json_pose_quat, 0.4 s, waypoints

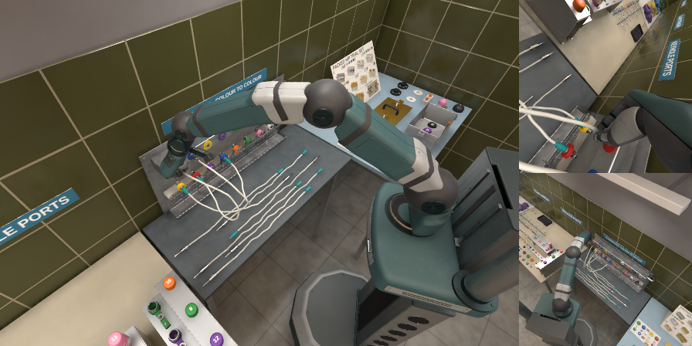R 745 0 289, 8 -52 -85, 60 71 -37, 0, tips 15 36 126, 18 52 126, 7 44 67. Base. Camera 336 515 983, 18 -63 -75, -96 -28 1
{"arm": {"position": [0.745, 0.000, 0.289], "rotation": [0.125, 0.294, 0.916, -0.244], "gripper": 0.000, "thumb": [0.015, 0.036, 0.126], "index": [0.018, 0.052, 0.126], "middle": [0.007, 0.044, 0.067]}, "base": [0.000, 0.000, 0.000]}

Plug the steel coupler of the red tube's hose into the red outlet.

{"arm": {"position": [0.755, -0.005, 0.291], "rotation": [0.128, 0.297, 0.914, -0.244], "thumb": [0.016, 0.049, 0.122], "index": [0.018, 0.043, 0.123], "middle": [0.007, 0.044, 0.069]}, "base": [0.000, 0.000, -0.001]}
